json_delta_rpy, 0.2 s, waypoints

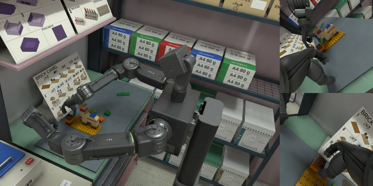R 621 16 94, 0 -1 -100, 100 2 0, 43, tips 13 11 104, 20 67 105, 6 67 105, -9 34 50, -18 33 46. L 601 200 104, 0 0 -100, -1 100 0, 44, tips 12 -11 104, 20 -67 105, 5 -67 105, -8 -34 55, -18 -32 49. Base. Camera -49 920 1024, 24 -80 -56, -92 -38 14

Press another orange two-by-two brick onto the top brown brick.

{"right": {"position": {"x": -4.2, "y": -3.4, "z": 53.2}, "thumb": {"thumb_x": 0.1, "thumb_y": -0.7, "thumb_z": -0.1}, "index": {"index_x": 0.0, "index_y": 0.5, "index_z": 0.0}, "middle": {"middle_x": -0.8, "middle_y": -0.3, "middle_z": -0.5}, "ring": {"ring_x": 0.0, "ring_y": -0.2, "ring_z": 3.7}, "little": {"little_x": 0.2, "little_y": -0.8, "little_z": 2.3}}, "left": {"position": {"x": -0.1, "y": -0.2, "z": -0.1}, "thumb": {"thumb_x": 0.1, "thumb_y": 0.4, "thumb_z": 0.0}, "index": {"index_x": 0.0, "index_y": 0.2, "index_z": 0.0}, "middle": {"middle_x": 0.0, "middle_y": -0.4, "middle_z": 0.0}, "ring": {"ring_x": 0.0, "ring_y": 0.0, "ring_z": 0.1}, "little": {"little_x": 0.1, "little_y": 0.0, "little_z": 0.0}}, "base": {"forward": 0.0, "left": 0.1, "turn_left": 0.0}}
